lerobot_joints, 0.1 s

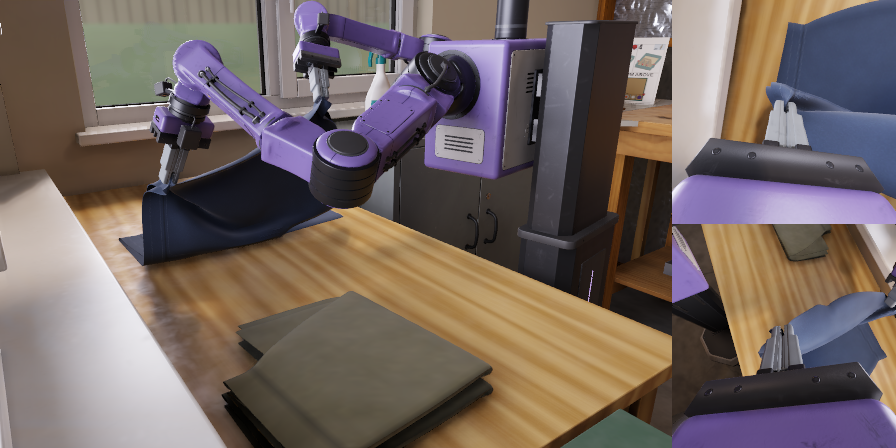R joints 97 -16 104 56 95 107 -119, 346 245 1071, -55 40 -73, 36 91 22, 4. L joints 136 117 65 114 31 112 -48, 387 592 953, 36 20 -91, -10 -96 -25, 4. Torso joints 685. Base. Camera -528 1036 1188, 69 -65 -33, -69 -72 -2
{"right_j1.pos": 97.3, "right_j2.pos": -15.8, "right_j3.pos": 104.3, "right_j4.pos": 56.4, "right_j5.pos": 95.4, "right_j6.pos": 106.8, "right_j7.pos": -119.5, "right_grip.pos": 4, "left_j1.pos": 136.3, "left_j2.pos": 117.5, "left_j3.pos": 65.3, "left_j4.pos": 114.4, "left_j5.pos": 30.6, "left_j6.pos": 112.2, "left_j7.pos": -48.4, "left_grip.pos": 5, "t1.pos": 685.5, "forward.pos": 0.0, "left.pos": 0.0, "turn_left.pos": 0.0}

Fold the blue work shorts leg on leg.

{"right_j1.pos": 96.8, "right_j2.pos": -14.7, "right_j3.pos": 104.7, "right_j4.pos": 59.0, "right_j5.pos": 95.4, "right_j6.pos": 105.7, "right_j7.pos": -117.4, "right_grip.pos": 6, "left_j1.pos": 135.9, "left_j2.pos": 118.2, "left_j3.pos": 65.8, "left_j4.pos": 115.4, "left_j5.pos": 30.3, "left_j6.pos": 112.7, "left_j7.pos": -48.4, "left_grip.pos": 0, "t1.pos": 685.5, "forward.pos": 5.3, "left.pos": 0.0, "turn_left.pos": 0.6}
